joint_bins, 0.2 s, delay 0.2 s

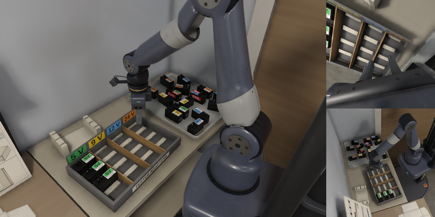R joints 7 28 103 1 50 -40, 433 -46 125, -1 1 -100, 54 -84 -1, 42. Torso joints 499. Base. Camera 53 535 705, 35 -71 -62, -89 -46 3

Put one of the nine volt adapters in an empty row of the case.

152 136 115 127 132 141 97 128 128 128 128
